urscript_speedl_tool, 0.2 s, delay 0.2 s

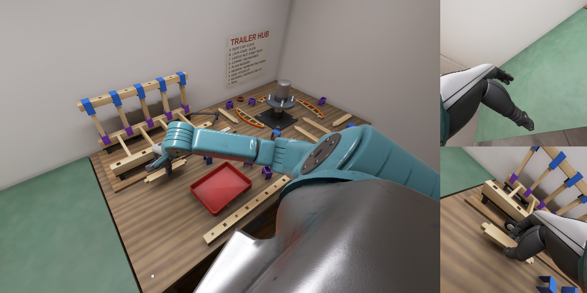R -183 505 423, -5 100 -3, -61 0 80, 20, tips 14 26 124, 21 60 125, 4 62 125. L -562 320 -144, 0 100 0, 81 0 -58, 96, tips 15 12 123, 21 -106 124, 4 -106 125. Base. Head -54 44. Camera 563, 0 69 72, 100 0 0

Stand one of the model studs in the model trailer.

speedl(in_tool([0.162, 0.094, -0.144, -0.02, 1.51, 0.01]), a=5) # right
rq_move(243) # right
set_thumb([0.000, 0.000, 0.000]) # right
set_index([0.000, 0.000, 0.000]) # right
set_middle([0.000, 0.000, 0.000]) # right
speedl(in_tool([0.000, 0.000, 0.000, 0.00, 0.00, 0.00]), a=5) # left
rq_move(0) # left
set_thumb([0.000, 0.000, 0.000]) # left
set_index([0.000, 0.000, 0.000]) # left
set_middle([0.000, 0.000, 0.000]) # left
set_base([0.000, 0.000, 0.00])
set_head([0.00, 0.00])
